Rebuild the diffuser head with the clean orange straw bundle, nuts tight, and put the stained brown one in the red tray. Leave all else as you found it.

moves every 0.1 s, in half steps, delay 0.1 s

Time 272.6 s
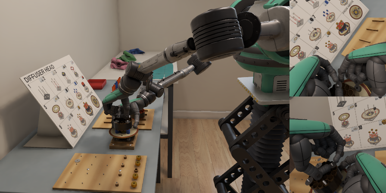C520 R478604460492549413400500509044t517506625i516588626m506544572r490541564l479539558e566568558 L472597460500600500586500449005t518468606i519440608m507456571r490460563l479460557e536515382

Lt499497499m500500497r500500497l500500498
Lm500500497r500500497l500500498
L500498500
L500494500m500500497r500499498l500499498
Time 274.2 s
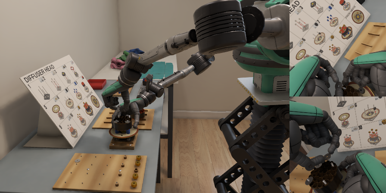C520 R478604460492549413400500509044t517507625i516588626m506544572r490541564l479539558e566568558 L472590460500600500586500449005t517468607i518440608m507455564r490458558l478459552e537511381

L493482489500496500500
L485466474500490500500
L468472445500482500500
L455492420500474500500e515494479
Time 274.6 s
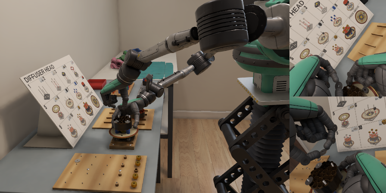C520 R478604460492549413400500509044t517507625i516588626m506544572r490541564l479539558e566568558 L470585457500600500588501453005t517468607i518440608m507455564r490458558l478459552e539510378

L448504404498470499500
L446504402500470500500
L449512405500470500500
L448516409499470502500
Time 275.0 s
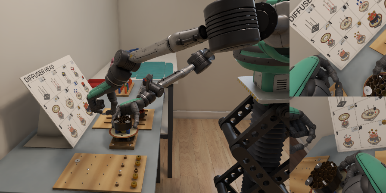C520 R478604460492549413400500509044t517507625i516588626m506544572r490541564l479539558e566567558 L460586437500600501596500472005t517468607i518440608m507455564r490458558l478459552e542511374

L455538423497474500500
L465558439500480500500e494520508
L480576465500488500500e486528517
L490584484e487534518
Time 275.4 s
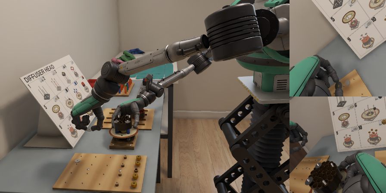C520 R478604460492549413400500509044t517507625i516588626m506544572r490541564l479539558e566568558 L452593423500600500599500488005t517468607i518440608m507455564r490458558l478459552e541514375

L498586496t500496497i500504499e488540521
L501580498e486538522
L500562500
L502544501
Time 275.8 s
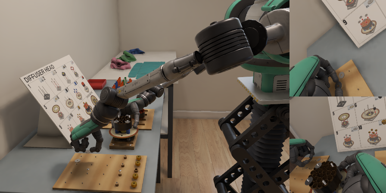C520 R478604460492549413400500509044t517507625i516588626m506544572r490541564l479539558e566568558 L451612421501600500599499490005t517467606i518440609m507455564r490458558l478459552e538523380

L499526502
L500518500t501498499i501504498
L500510500t500499500i500501500
Lt500501500i500499500
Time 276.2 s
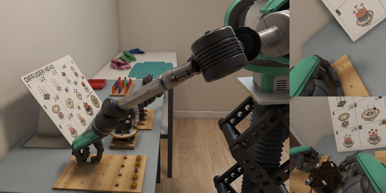C520 R478604460492549413400500509044t517507625i516588626m506544572r490541564l479539558e566568558 L451617421500600500600500490005t518467606i518440609m507455564r490458558l478459552e538526381

Lt500501500
Lt500502500i500497501
Lt500503500i500496501
Lt500504500i499492501m500500502r500500501l500500501
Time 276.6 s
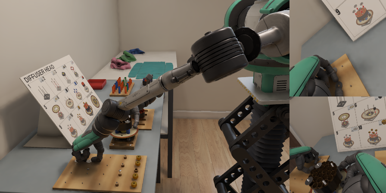C520 R478604460492549413400500509044t517507625i516588626m506544572r490541564l479539558e566568558 L451618421500600500600500490007t517469606i518439608m507455564r490458558l478459552e538526381

Li499492500m500501505r500501504l500500503
Lm500500506
Li499496500m500500506l501502505
Lm500500505r500500502
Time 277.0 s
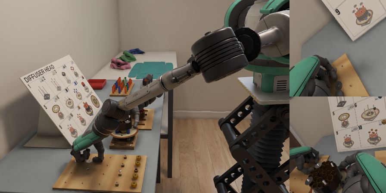C520 R478604460492549413400500509044t517507625i516588626m506544572r490541564l479539558e566568558 L451618421500600500600500490013t517472606i518433608m507456568r490459561l478459555e538526381

Lm499501504r500500502
Lr500500502l500500502
Li500500501r500500502
Lm500500501r500500502
Lr500500502
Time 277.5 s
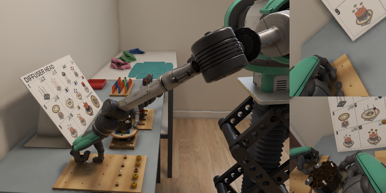C520 R478604460492549413400500509044t517507625i516588626m506544572r490541564l479539558e566568558 L451618421500600500600500490013t518473606i517432608m506457574r490459564l478461559e538526381

L500494500i500501501
L500486500
L500478500
L500474503i500501499
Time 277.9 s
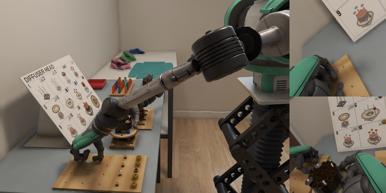C520 R478604460492549413400500509044t517507625i516588626m506544572r490541564l479539558e566568558 L451615421500600500600500490013t518473606i517433609m506457574r490459566l478461559e538524380

L502460504i500501499
L503442505
L506420508e514456478
L511406517500506500500e512452479
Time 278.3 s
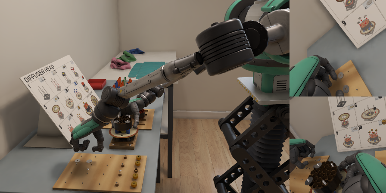C520 R478604460492549413400500509044t517507625i516588626m506544572r490541564l479539558e566568558 L451606422500600500600500490012t518472606i517433608m506457574r490459566l478461559e539521378

L523410535500524500500e517456477
L537426552500544500500
L549452570501562498500
L556476579500574497500
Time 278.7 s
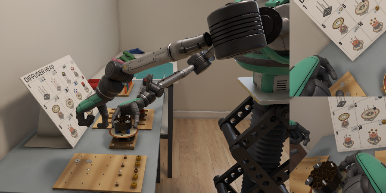C520 R478604460492549413400500509044t517507625i516588626m506544572r490541564l479539558e566568558 L457589430499600500595501469012t518472606i517433608m506457574r490459566l478461559e542513373

L557494582500578500500
L555500578500574500500
L541508560501558498500
L528514542501540498500e488516514
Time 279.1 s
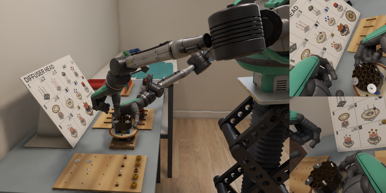C520 R478604460492549413400500509044t517507625i516588626m506544572r490541564l479539558e566568558 L468587447499600499567500426012t518472606i517433608m506457574r490459566l478461559e543514373

L513514519501520498500e492510509
L505506507e496504505
L500500500
hold
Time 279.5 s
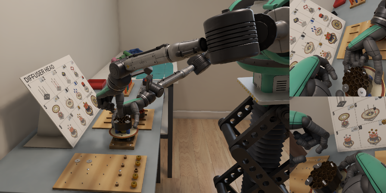C520 R478604460492549413400500509044t517507625i516588626m506544572r490541564l479539558e566568558 L471589450500600500557500418012t518472606i517433608m506457574r490459566l478461559e541516375

L500504500
L500516500
L500530503
L502528501
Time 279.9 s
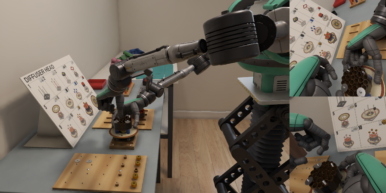C520 R478604460492549413400500509044t517507625i516588626m506544572r490541564l479539558e566568558 L471592451500600500557500418012t518472606i517433608m506457574r490459566l478461559e541517375

L500520500
L498512499
L500512500
L500512500
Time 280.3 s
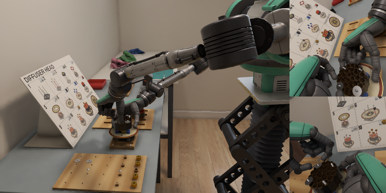C520 R478604460492549413400500509044t517507625i516588626m506544572r490541564l479539558e566568558 L471595451500600500557500418012t518472606i517433608m506457574r490459566l478461559e540518376

L500512500
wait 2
L500502500i500500501
L500500500t500498500i500502501
Lt500495500i500504501
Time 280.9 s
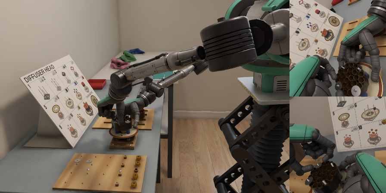C520 R478604460492549413400500509044t517507625i516588626m506544572r490541564l479539558e566568558 L471597451500600500557500418012t517472606i518434607m506457574r490459566l478461559e540519376

Li500504501
Li501504500
Lt500499500i501505500
Lt500503500
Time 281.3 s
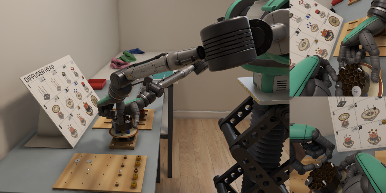C520 R478604460492549413400500509044t517507625i516588626m506544572r490541564l479539558e566568558 L471597451500600500557500418006t517468606i518439607m506457574r490459566l478461559e540519376

Li500502501
Lt500499499i500500499m500500499
Lt500496498i500502498m500500497r500500497l501500497
hold
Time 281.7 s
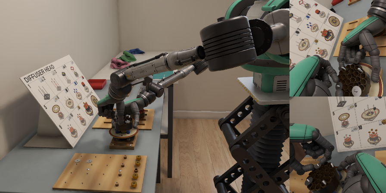C520 R478604460492549413400500509044t517507625i516588626m506544572r490541564l479539558e566568558 L471597451500600500557500418006t517470606i519441607m506457574r490459566l478461559e540519376

Lt500496499i500503499m500500497r500500497
Lt500497499m500500497r500500497l501500498
Lm500500497l500500498
Lm500500497r500500497l500500498
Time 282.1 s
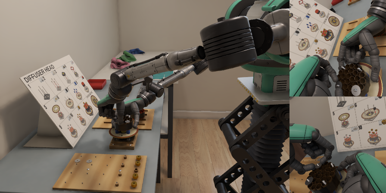C520 R478604460492549413400500509044t517507625i516588626m506544572r490541564l479539558e566568558 L471597451500600500557500418005t517468606i518440607m506457570r490459562l479461556e540519376

L500498500m500500497r500500497l500500498
L500494500
L500488500t500499499m500499498r500499498l500499498
L500482500t500500499i501503499r500498499l500499499
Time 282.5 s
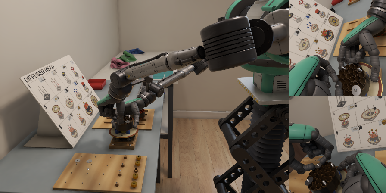C520 R478604460492549413400500509044t517507625i516588626m506544572r490541564l479539558e566568558 L471596451500600500557500418005t517468606i518440608m506457567r490460559l479460554e540519376

L500480500m500499500r500499501l500499500
L500478500m500500501l500500501e501486498
L500480500m500500502e501486498
L500480500e501488498
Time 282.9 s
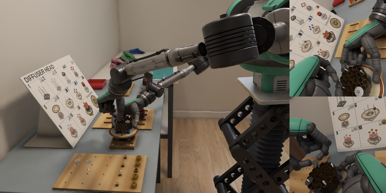C520 R478604460492549413400500509044t517507625i516588626m506544572r490541564l479539558e566568558 L471592451500600500557500418005t518468606i519440608m506456566r490458559l478460554e541516375

L500490500
hold
hold
hold
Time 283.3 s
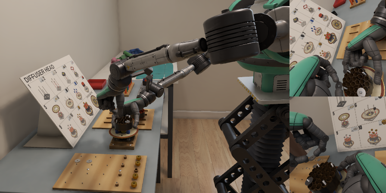C520 R478604460492549413400500509044t517507625i516588626m506544572r490541564l479539558e566568558 L471590451500600500557500418005t518468606i519440608m506456568r490458559l478460554e541516375

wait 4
L496480489500490500500
L489466473500476500500
L479472441500452500500
L473494414500430500500
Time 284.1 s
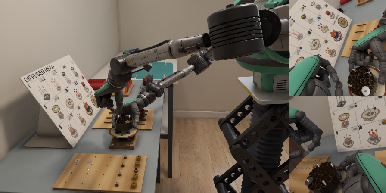C520 R478604460492549413400500509044t517507625i516588626m506544572r490541564l479539558e566568558 L469585445500600500570500429005t518468606i519440608m506456568r490458559l478460554e544512372

L466510401500420500500
L466522404500420500500e517494483
L471542420500432500500t500498499i500503498r500500501l501500501
L478560439500448500500t500497499i500504498l501500500
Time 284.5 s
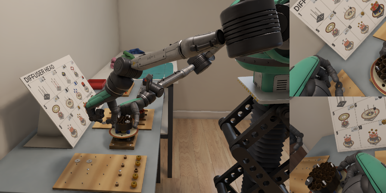C520 R478604460492550414400500509044t517507625i516588626m506544572r490541564l479539558e566567558 L463589425500600501597500475005t518468606i519440608m506456568r490459560l478460554e547511368

L488580464498468499500m500500499r500500499
L493586484497484500500i501505498m500500498l500499499
L498586496t500497498r500499498l500499498e483532520
L500580500m500500498
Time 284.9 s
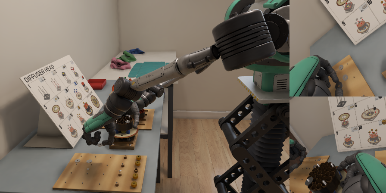C520 R478604460492549413400500509044t517507625i516588626m506544572r490541564l479539558e566567558 L461604420500600500600500490005t518468607i518440608m506456566r490458559l479459554e545517370

L501562498i501504498
L500540500t499499499i500503499m500500501l500500501
L500526500r500501501l500501501
L502518501t500499499i500502499
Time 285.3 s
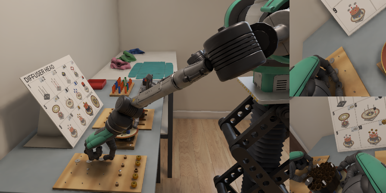C520 R478604460492549413400500509044t517507625i516588626m506544572r490541564l479539558e566568558 L461616420500600500600500490005t517468607i518440608m506456566r490458558l478459553e543523373

L500510500i500501500m500500499r499500500l500500499
Lt500501500i500499500r500499499
Lt500502500i500498500
Lt500503500i500497500
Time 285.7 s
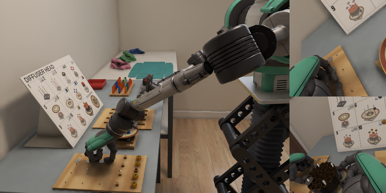C520 R478604460492549413400500509044t518507625i516588626m506544572r490541564l479539558e566568558 L461618420500600500600500490006t517469607i518440607m506456565r490458558l478459552e542524374

Lt500503500i500496500
Lt500505501i500495501
Li500495501
Lt500504501i500495501
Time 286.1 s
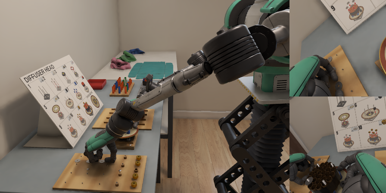C520 R478604460492549413400500509044t517507625i516588626m506544572r490541564l479539558e566568558 L461618421500600500600500490012t517473606i518436607m506456565r490458558l478459552e542524374

Lt500503500
Li499497501
hold
Lt499500500i499499500m500501509r500502508l501502507
Lt500496499i500502499m500501507r500502506l501502506
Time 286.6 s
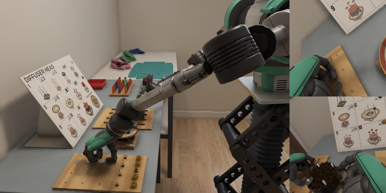C520 R478604460492549413400500509044t518507625i516588626m506544572r490541564l479539558e566568558 L461618421500600500600500490015t517475606i518434607m506456567r491458559l478460553e542524374

Li500503499m500500503r499501502l501501502
L498500499t500496499m500500497r499500497
L500492500i500503500
L500484500t500498500m500500497r500500497l500499498
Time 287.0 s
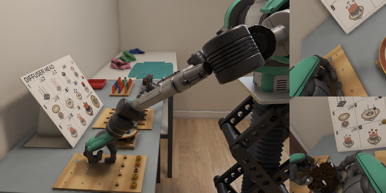C520 R478604460492549413400500509044t518507625i516588626m506544572r490541564l479539558e566568558 L461618420500600500600500490010t517471605i518436606m506457569r490459561l479461556e542524374

L500478500t500501501i499497501m500500505r500500505l500500504
L502474501t500502501i499496501
L502460504e505476491
L502456504e505474491
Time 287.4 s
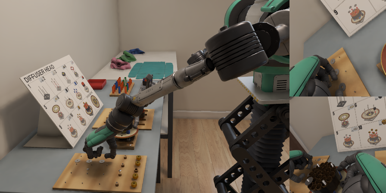C520 R478604460492549413400500509044t517507625i516588626m506544572r490541564l479539558e566568558 L461612421500600500600500490011t517472606i517434607m506457573r490460566l479461559e543521372

L500472503
hold
hold
R500500500 L500500500
hold
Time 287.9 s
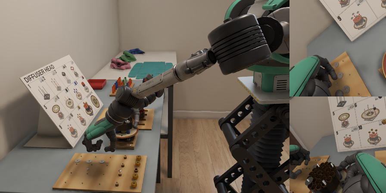C520 R478604460492549413400500509044t517507625i516588626m506544572r490541564l479539558e566568558 L461608421500600500600500490012t517472606i517433607m506457574r490459566l479461559e544519372

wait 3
L500492500
L500484500
L500476500
L502472501
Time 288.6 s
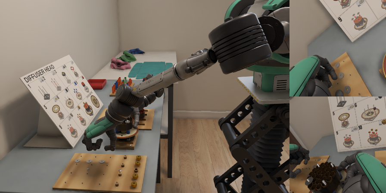C520 R478604460492549413400500509044t517507625i516588626m506544572r490541564l479539558e566568558 L461607421500600500600500490012t517472606i517433607m506457574r490459566l479461559e544518371

L503456505
L508440512500502500500
L521430531500516500500
L536432551500534500500e514468486
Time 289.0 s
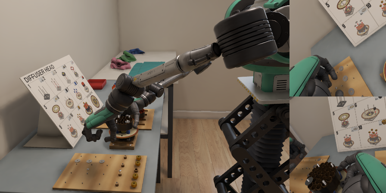C520 R478604460492549413400500509044t517507625i516588626m506544572r490541564l479539558e566568558 L463596423500600500599500489012t517472606i517433607m506457574r490459566l479461559e547514368

L549450570500554500500e509474492
L558474580501568498500e505480497
L558494583501574498500
L554500579500570500500
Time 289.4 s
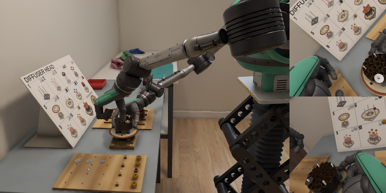C520 R478604460492550414400500509044t517507625i516588626m506544572r490541564l479539558e566567558 L473587438500600500587500451012t517472606i517433607m506457574r490459566l479461559e548509367

L544510563500556500500
L529514543501538498500
L514512520501518498500
hold
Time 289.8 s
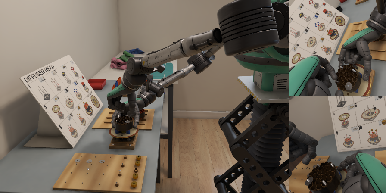C520 R478604460492549413400500509044t517507625i516588626m506544572r490541564l479539558e566567558 L480589449500600499566500425012t517472606i517433607m506457574r490459566l479461559e546510370

hold
hold
L500516500
L499530502
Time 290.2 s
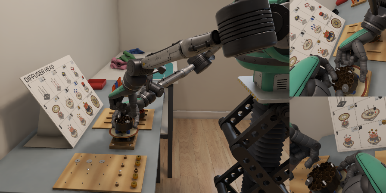C520 R478604460492549413400500509044t517507625i516588626m506544572r490541564l479539558e566567558 L481589450500600500564500423012t517472606i517433607m506457574r490459566l479461559e546511370

L500530503
L500518500
L501514498
L500512500
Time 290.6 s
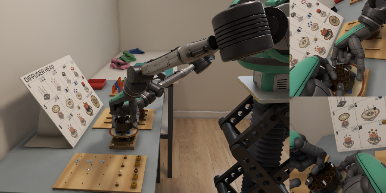C520 R478604460492549413400500509044t517507625i516588626m506544572r490541564l479539558e566567558 L481595450500600500564500423012t517472606i517433607m506457574r490459566l479461559e545513371

L500512500
L500510500e496498505
L500506500
L500504500i500500501
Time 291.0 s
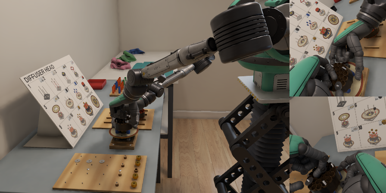C520 R478604460492549413400500509044t517507625i516588626m506544572r490541564l479539558e566567558 L481597450500600500564500423012t517472606i517434607m506457574r490459566l479461559e544514371

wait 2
L501502498
L501500498t500497500i500502501
Lt500495500i500504501
hold
Li500500501
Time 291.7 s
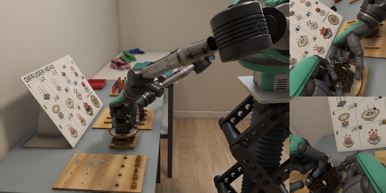C520 R478604460492549413400500509044t517507625i516588626m506544572r490541564l479539558e566567558 L481597450500600500564500423007t517469606i518437607m506457574r490459566l479461559e544513371

Lt500502500i500501500
Lt500500499i500502499m500500499r500500499l500500499
Lt501499499i501504499m500500497r500500497l501500497
Lt501497499
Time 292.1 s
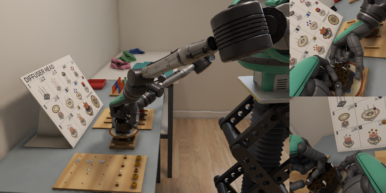C520 R478604460492549413400500509044t517507625i516588626m506544572r490541564l479539558e566567558 L481597450500600500564500423006t517469606i518438607m506457573r490459566l478461559e544513371

Li501503499m500500497r500500497
Lt500497499i500503499m500500497r500500497l500500498
Lm500500497l500500498
Li500504499m500500497r500500497l500500498
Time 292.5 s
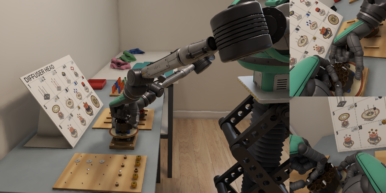C520 R478604460492549413400500509044t517507625i516588626m506544572r490541564l479539558e566567558 L481597450500600500564500423005t518468606i518439607m506457569r490460562l479461556e544513371

Lm500500497r500499497l500499498
hold
Lm500499498r500499498l500499498
hold
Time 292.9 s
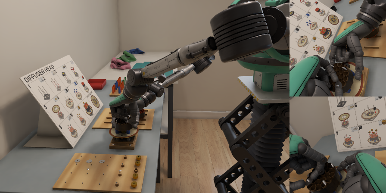C520 R478604460492549413400500509044t517507625i516588626m506544572r490541564l479539558e566567558 L481597450500600500564500423005t518468606i518440607m506456565r490459558l478459553e544513371

L500498500
L500494500
L499488502
L499482502
L500480500
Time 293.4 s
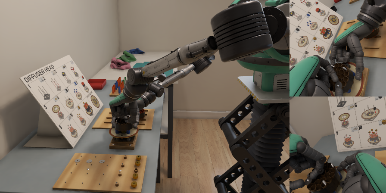C520 R478604460492549413400500509044t517507625i516587626m506544572r490541564l479539558e566567558 L481596450500600500564500423005t518468606i518440608m506456565r490459558l478459552e544513371

L500478500
L498478499
L498480499
L500488500
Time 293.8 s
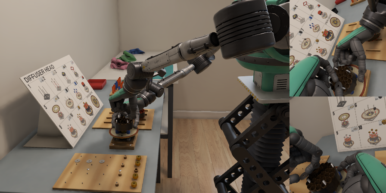C520 R478604460492549413400500509044t517507625i516587626m506544572r490541564l479539558e566567558 L481591450500600500564500423005t518468606i518440608m506456565r490459558l478459552e545511370

hold
hold
hold
L496482489500492500500
L489466473500480500500
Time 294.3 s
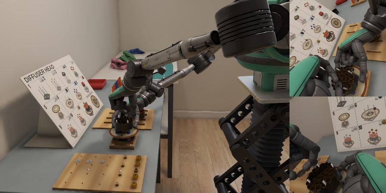C520 R478604460492549413400500509044t517507625i516587626m506544572r490541564l479539558e566567558 L481590450500600500564500423005t518468606i518440608m506456565r490459558l478459552e546511369

L479472441500458500500
L470492415500438500500e530492470
L468510402500426500500e526502475
L466522404500428500500e522508480
